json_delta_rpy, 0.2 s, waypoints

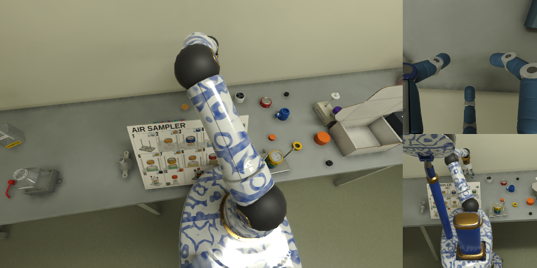R 597 55 119, -1 0 -100, 40 91 -1, 64, tips 0 -40 147, 35 20 146, -34 19 147. Base. Head -6 60. Camera 6 144 781, 50 -5 -87, -10 -99 0

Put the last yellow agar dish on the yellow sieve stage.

{"arm": {"position": {"x": 17.4, "y": 58.7, "z": -18.3}, "rotation": {"roll": 0.2, "pitch": -0.4, "yaw": 0.0}, "thumb": {"thumb_x": 0.0, "thumb_y": 0.6, "thumb_z": 0.0}, "index": {"index_x": 0.2, "index_y": 0.2, "index_z": 0.0}, "middle": {"middle_x": -0.1, "middle_y": 0.2, "middle_z": 0.0}}, "base": {"forward": 0.0, "left": -0.1, "turn_left": 0.0}}
